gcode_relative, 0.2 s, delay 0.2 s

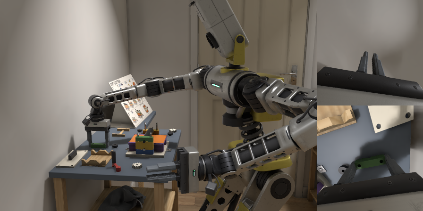R 561 -353 16, 0 0 -100, 92 -39 0, 75. L 428 369 169, 100 0 0, 0 0 100, 13. Base. Camera 549 1114 511, -19 -96 -21, -98 19 -2

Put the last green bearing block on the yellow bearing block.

T1 G91 G1 X-2.1 Y0.7 Z22.4 A0.0 B0.0 C0.0 S65.2
